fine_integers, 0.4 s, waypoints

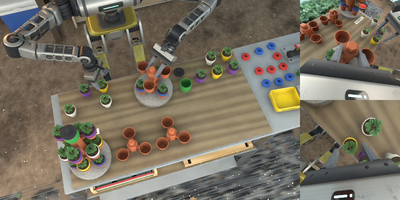R 361 -142 111, 7 12 -99, 86 -50 0, 72. L 435 107 191, 40 -69 -60, -86 -50 0, 42. Base. Camera 1114 -66 1325, -43 10 -90, 27 96 -3
36132,-14159,11059,-26608,-15282,-1876,7155,43545,10703,19122,21375,-12285,10698,4165,0,0,0

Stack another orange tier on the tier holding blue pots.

36121,-14156,11051,-26607,-15282,-1873,7155,43616,10983,18665,21382,-12277,10715,3168,2,-3,1
